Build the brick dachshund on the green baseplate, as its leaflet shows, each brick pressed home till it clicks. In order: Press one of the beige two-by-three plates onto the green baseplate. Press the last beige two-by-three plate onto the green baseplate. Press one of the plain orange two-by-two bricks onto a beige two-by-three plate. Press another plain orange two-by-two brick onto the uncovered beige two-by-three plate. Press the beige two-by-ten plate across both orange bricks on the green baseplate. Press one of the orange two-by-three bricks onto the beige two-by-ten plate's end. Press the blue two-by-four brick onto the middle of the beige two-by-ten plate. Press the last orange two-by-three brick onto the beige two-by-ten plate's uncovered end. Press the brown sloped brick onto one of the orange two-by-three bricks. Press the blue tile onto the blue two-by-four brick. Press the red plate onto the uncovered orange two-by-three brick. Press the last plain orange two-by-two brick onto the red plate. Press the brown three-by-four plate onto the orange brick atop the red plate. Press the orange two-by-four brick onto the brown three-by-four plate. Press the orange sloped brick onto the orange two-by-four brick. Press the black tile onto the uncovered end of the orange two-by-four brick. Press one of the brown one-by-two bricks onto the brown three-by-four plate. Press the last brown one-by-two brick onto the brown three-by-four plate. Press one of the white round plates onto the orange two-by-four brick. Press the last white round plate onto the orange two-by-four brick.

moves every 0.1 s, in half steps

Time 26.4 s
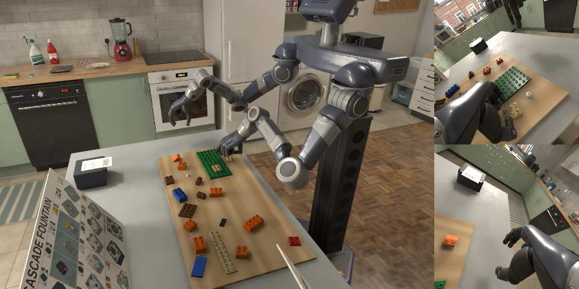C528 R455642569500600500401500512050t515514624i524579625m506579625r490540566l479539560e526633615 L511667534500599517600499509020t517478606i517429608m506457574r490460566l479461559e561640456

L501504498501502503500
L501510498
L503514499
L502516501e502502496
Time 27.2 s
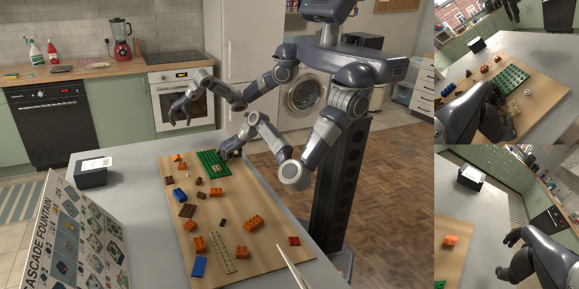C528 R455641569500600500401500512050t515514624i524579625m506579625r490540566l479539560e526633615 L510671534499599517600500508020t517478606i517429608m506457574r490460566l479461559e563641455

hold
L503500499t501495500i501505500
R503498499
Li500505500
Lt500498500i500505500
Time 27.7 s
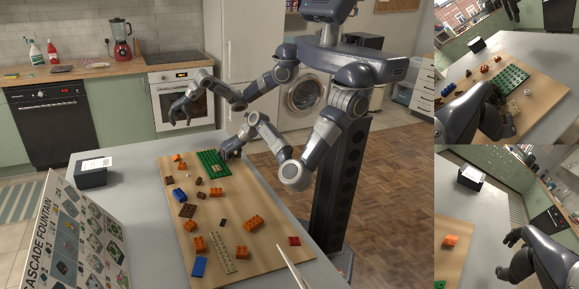C528 R455641569500600500401500512050t515514624i524579625m506579625r490540566l479539560e526633615 L511671534499599517600500508013t518474606i518433608m506457574r490460566l479461559e563641455

Li500505500
Lt500498500i501505500
Lt500497500i500502500
Lt500498499i500503499
Lt500494497i501506496m500500497r500500497l501500498
Lt501491496i502510495
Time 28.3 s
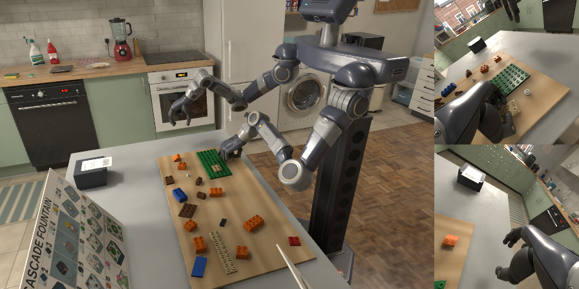C528 R455641569500600500401500512050t515514624i524579625m506579625r490540566l479539560e526633615 L511671534499599517600500508010t517472607i518437608m506457574r490460566l479461559e563641455

L503496499m500500497r500500497l501500497
L503492499t501490496i502512495m500500497r500500497l501500497
L502486501m500500497r500500497
L503482499t500489495m500500497r500500497l500500498
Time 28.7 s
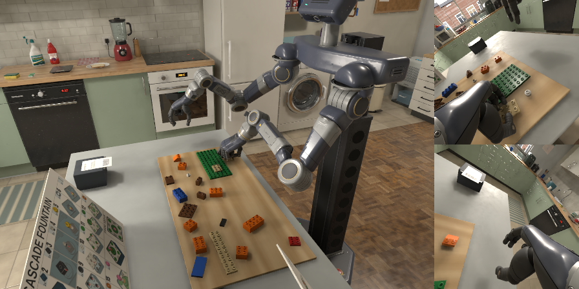C528 R455641569500600500401500512050t515514624i524579625m506579625r490540566l479539560e526633615 L511670534499599517600500508010t518472607i518437608m506457569r490460561l480461555e562641455

L503484499m500500497r500500497l500500498
hold
Lm500500497r500499497l500499498
L501498498
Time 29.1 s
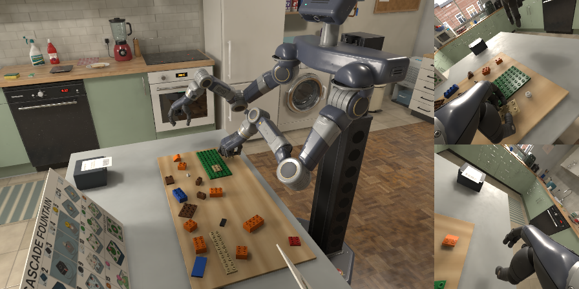C528 R455641569500600500401500512050t515514624i524579625m506579625r490540566l479539560e526633615 L511668534499599517600500508010t517472608i518437609m506457566r491460559l479461553e561640456

hold
L497492501500498500500m500499498r499499499l500499499
L487484504500496500500
L469480511500490500500
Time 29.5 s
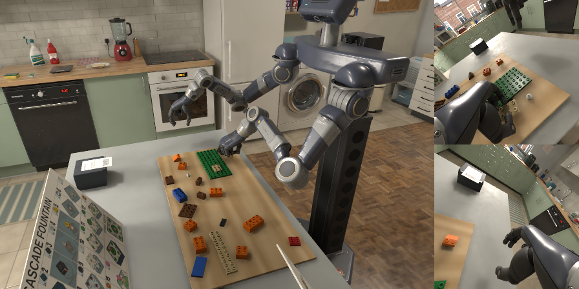C528 R455641569500600500401500512050t515514624i524579625m506579625r490540566l479539560e526633615 L509666535499599517600500510010t517472608i518437609m506456563r490459557l479459552e560639457

L450484519500486500500m500499499r500498499l500499499
L436490523500482500500e457470539
L431494525502480501500e457468543
L434498522502482501500
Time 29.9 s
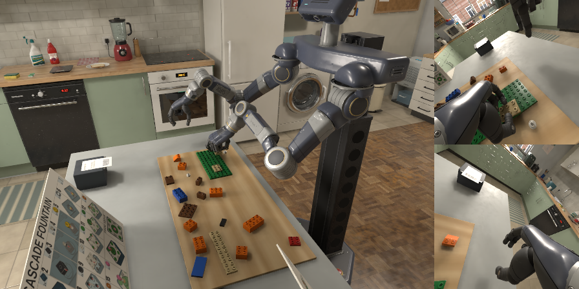C528 R455641569500600500401500512050t515514624i524579625m506579625r490540566l479539560e526633615 L495664540497598517597499522011t517472608i518437609m506455562r490457556l478458551e551633465

L445502519501486498500
L464506513500490500500
L484512505
L496510500501498503500
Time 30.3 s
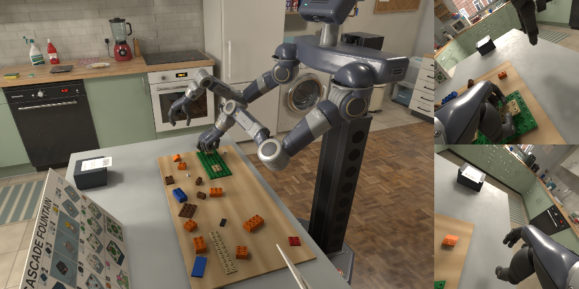C528 R455641569500600500401500512050t515514624i524579625m506579625r490540566l479539560e526633615 L487665543497599517596498530011t517472608i518437609m506455562r490457556l478458551e547631472

hold
L503500499
L503500499
hold
